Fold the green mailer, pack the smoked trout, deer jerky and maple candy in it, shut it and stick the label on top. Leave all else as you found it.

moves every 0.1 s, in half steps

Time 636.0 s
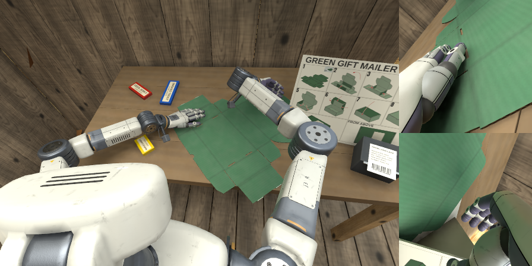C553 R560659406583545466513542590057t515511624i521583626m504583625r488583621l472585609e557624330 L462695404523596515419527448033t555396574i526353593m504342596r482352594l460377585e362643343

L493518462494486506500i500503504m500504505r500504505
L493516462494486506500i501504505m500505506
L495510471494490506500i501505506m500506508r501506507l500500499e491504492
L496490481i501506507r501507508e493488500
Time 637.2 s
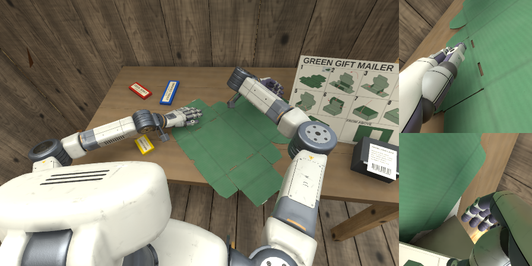C553 R560659406583545466513542590057t515511624i521583626m504583625r488583621l472585609e557624330 L461685397519597515424524440030t555396574i527356597m505347602r483356597l460377585e358639341

hold
hold
hold
hold
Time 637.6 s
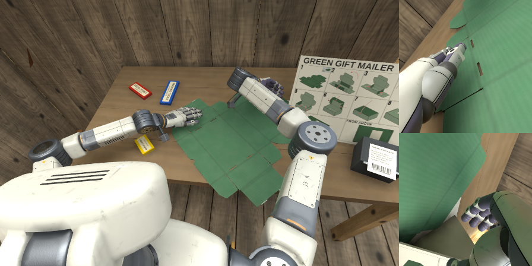C553 R560659406583545466513542590057t515511624i521583626m504583625r488583621l472585609e557624330 L461685397519597515424524440030t555396574i527356597m505346602r483356597l460377585e358639341

hold
hold
hold
hold
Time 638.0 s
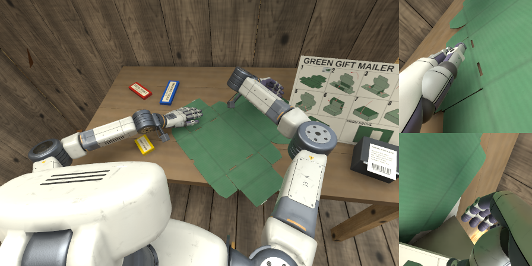C553 R560659406583545466513542590057t515511624i521583626m504583625r488583621l472585609e557624330 L461685397519597515424524440030t555396574i527356597m505346602r483356597l460377585e358639341

hold
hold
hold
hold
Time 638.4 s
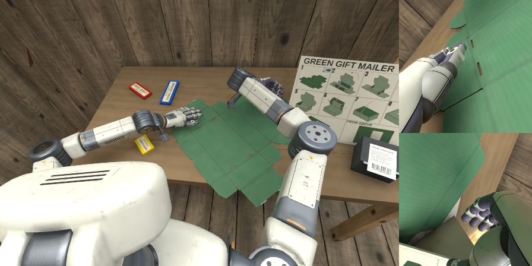C553 R560659406583545466513542590057t515511624i521583626m504583625r488583621l472585609e557624330 L461685397519597515424524440030t555396574i527356597m505346602r483356597l460377585e358639341

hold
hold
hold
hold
